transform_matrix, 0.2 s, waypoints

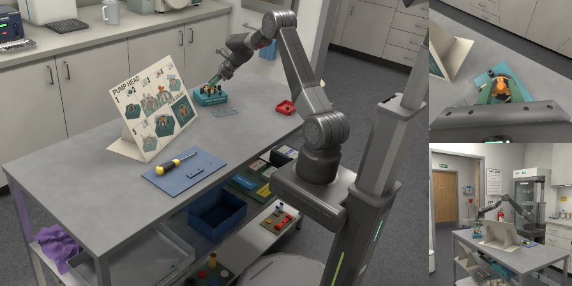R 773 -137 89, 47 44 -77, 69 -73 0, 34. Base. Camera -496 1096 901, 59 -60 -54, -68 -73 6
matrix: 0.558 0.687 0.466 0.773 0.528 -0.727 0.439 -0.137 0.640 0.001 -0.768 0.089; gripper: 0.034
base: 0.000 0.000 0.000

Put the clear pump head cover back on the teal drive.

matrix: 0.557 0.687 0.467 0.774 0.529 -0.727 0.438 -0.137 0.640 0.003 -0.768 0.097
